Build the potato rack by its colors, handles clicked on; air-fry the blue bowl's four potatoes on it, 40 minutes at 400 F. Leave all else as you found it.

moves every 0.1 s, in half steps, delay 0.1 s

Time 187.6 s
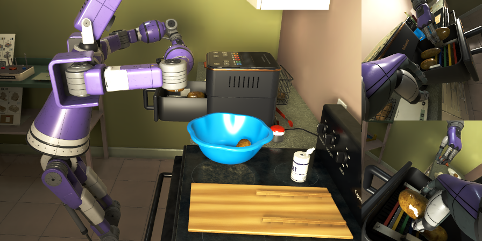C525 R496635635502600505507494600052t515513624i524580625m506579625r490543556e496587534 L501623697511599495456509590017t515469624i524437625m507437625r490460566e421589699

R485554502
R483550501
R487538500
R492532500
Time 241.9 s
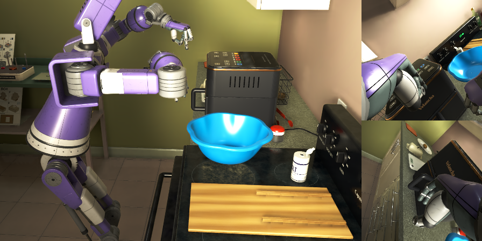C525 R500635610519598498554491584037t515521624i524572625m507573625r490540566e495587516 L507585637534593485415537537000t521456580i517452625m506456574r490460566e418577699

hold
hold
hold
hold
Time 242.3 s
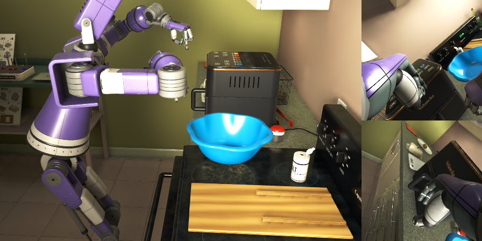C525 R500635610519598498554491584037t515521624i524572625m507573625r490540566e495587516 L507585637534593485415537537000t521456580i517452625m506456574r490460566e418577699

hold
hold
hold
hold
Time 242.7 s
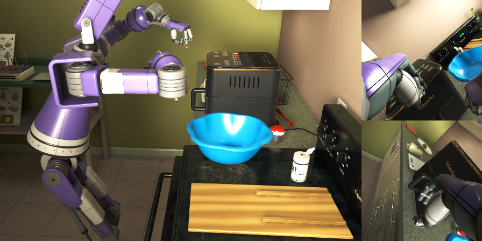C525 R500635610519598498554491584037t515521624i524572625m507573625r490540566e495587516 L507585637534593485415537537000t521456580i517452625m506456574r490460566e418577699

hold
hold
hold
hold
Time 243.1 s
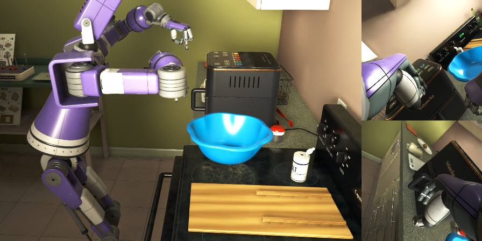C525 R500635610519598498554491584037t515521624i524572625m507573625r490540566e495587516 L507585637534593485415537537000t521456580i517452625m506456574r490460566e418577699

hold
hold
hold
hold
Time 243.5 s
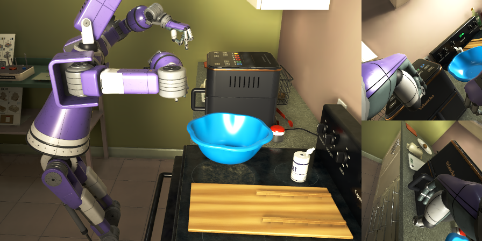C525 R500635610519598498554491584037t515521624i524572625m507573625r490540566e495587516 L507585637534593485415537537000t521456580i517452625m506456574r490460566e418577699

hold
hold
hold
hold
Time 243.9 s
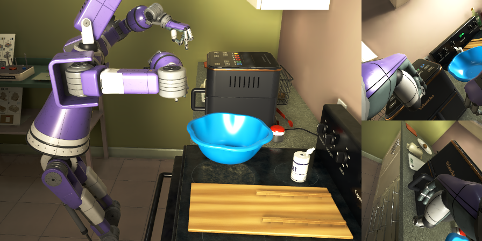C525 R500635610519598498554491584037t515521624i524572625m507573625r490540566e495587516 L507585637534593485415537537000t521456580i517452625m506456574r490460566e418577699

hold
hold
hold
hold
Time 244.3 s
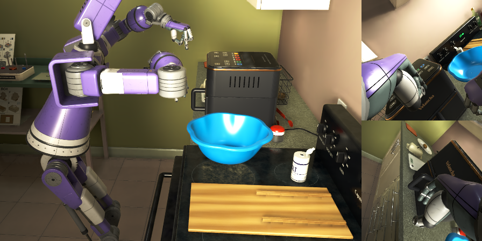C525 R500635610519598498554491584037t515521624i524572625m507573625r490540566e495587516 L507585637534593485415537537000t521456580i517452625m506456574r490460566e418577699

hold
hold
hold
hold
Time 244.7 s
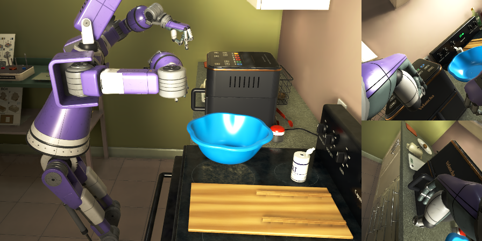C525 R500635610519598498554491584037t515521624i524572625m507573625r490540566e495587516 L507585637534593485415537537000t521456580i517452625m506456574r490460566e418577699

hold
hold
hold
hold
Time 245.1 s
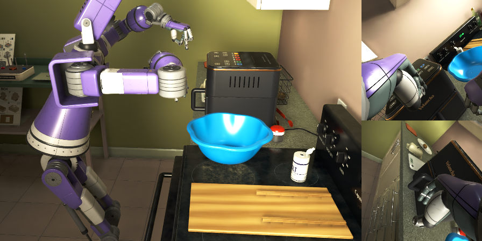C525 R500635610519598498554491584037t515521624i524572625m507573625r490540566e495587516 L507585637534593485415537537000t521456580i517452625m506456574r490460566e418577699

hold
hold
hold
hold
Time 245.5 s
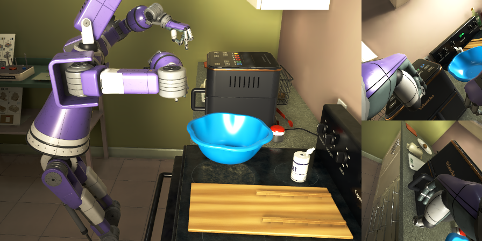C525 R500635610519598498554491584037t515521624i524572625m507573625r490540566e495587516 L507585637534593485415537537000t521456580i517452625m506456574r490460566e418577699

hold
hold
hold
hold
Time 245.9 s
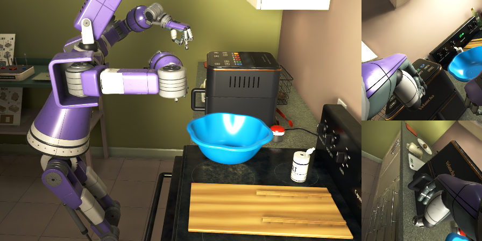C525 R500635610519598498554491584037t515521624i524572625m507573625r490540566e495587516 L507585637534593485415537537000t521456580i517452625m506456574r490460566e418577699

hold
hold
hold
hold
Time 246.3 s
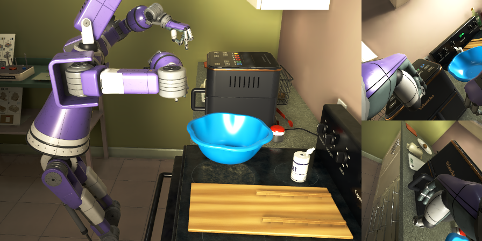C525 R500635610519598498554491584037t515521624i524572625m507573625r490540566e495587516 L507585637534593485415537537000t521456580i517452625m506456574r490460566e418577699

hold
hold
hold
hold
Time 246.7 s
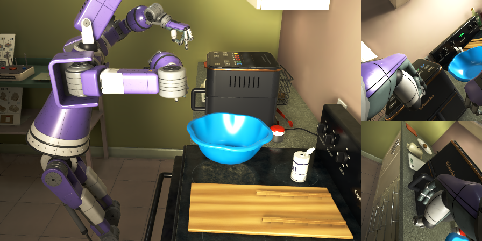C525 R500635610519598498554491584037t515521624i524572625m507573625r490540566e495587516 L507585637534593485415537537000t521456580i517452625m506456574r490460566e418577699

hold
hold
hold
hold
